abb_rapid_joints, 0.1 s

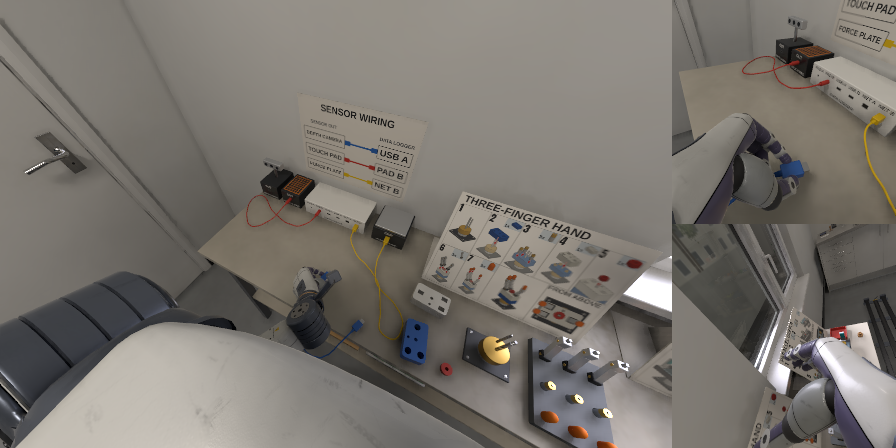R joints 11 147 17 141 -97 75 6, 431 -340 552, 86 -6 -50, -12 -99 -9, 96, tips 15 -12 123, 21 106 124, 4 106 125, -13 107 122, -28 104 102. L joints -25 16 -28 129 -46 -76 120, 379 196 67, 61 -20 -77, -31 -95 0, 5, tips 15 -32 124, 17 -60 125, 7 -44 65, -9 -41 58, -21 -40 53. Torso joints 760. Base. Head 25 50. Camera 120 33 686, 58 27 -77, 43 -90 0
T_ROB_R: MoveAbsJ [11.4,146.6,17.0,141.1,-96.8,75.5,6.0], vmax, fine, tool0;
T_ROB_R: g_MoveTo 96.0;
T_ROB_R: Set_thumb [14.9,-12.0,123.1];
T_ROB_R: Set_index [21.1,105.7,124.2];
T_ROB_R: Set_middle [3.9,106.3,125.3];
T_ROB_R: Set_ring [-12.6,106.7,121.6];
T_ROB_R: Set_little [-28.1,104.4,102.2];
T_ROB_L: MoveAbsJ [-25.0,15.8,-28.2,128.9,-45.8,-75.8,120.1], vmax, fine, tool0;
T_ROB_L: g_MoveTo 4.9;
T_ROB_L: Set_thumb [14.9,-31.9,123.9];
T_ROB_L: Set_index [16.6,-60.1,125.3];
T_ROB_L: Set_middle [6.7,-43.6,65.0];
T_ROB_L: Set_ring [-9.4,-41.0,57.7];
T_ROB_L: Set_little [-21.2,-40.2,52.5];
Set_torso [759.5];
Set_base [0.0,0.0,0.0];
Set_head [25.2,50.5];

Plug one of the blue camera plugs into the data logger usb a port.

T_ROB_R: MoveAbsJ [11.2,146.7,17.1,141.0,-96.8,75.5,6.1], vmax, fine, tool0;
T_ROB_L: MoveAbsJ [-19.5,16.8,-21.2,126.1,-38.8,-77.3,118.7], vmax, fine, tool0;
T_ROB_L: g_MoveTo 0.0;
T_ROB_L: Set_thumb [18.0,-50.4,117.3];
T_ROB_L: Set_index [18.8,-40.9,117.7];
T_ROB_L: Set_middle [6.7,-44.6,63.0];
T_ROB_L: Set_ring [-9.9,-41.5,56.6];
T_ROB_L: Set_little [-21.1,-40.7,51.3];
